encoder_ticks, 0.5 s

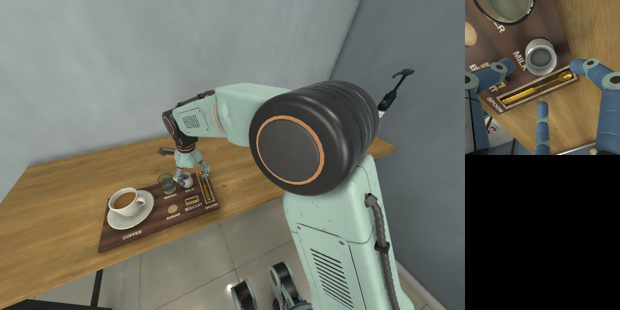R joints -21 16 88 -5 57 77, 517 182 79, 10 4 -99, 58 -81 3, 78, tips 0 -48 147, 40 24 147, -40 23 147. Torso joints 52. Base. Head -22 43. Camera 92 180 549, 68 -27 -68, -37 -93 0
1813,2230,3047,1986,2700,2924,78,0,-48,147,40,24,147,-40,23,147,52,0,0,2048,1800,2537

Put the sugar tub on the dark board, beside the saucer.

1998,2087,3260,2073,2558,2899,82,0,-49,147,42,25,147,-42,25,147,52,0,0,2048,1800,2536
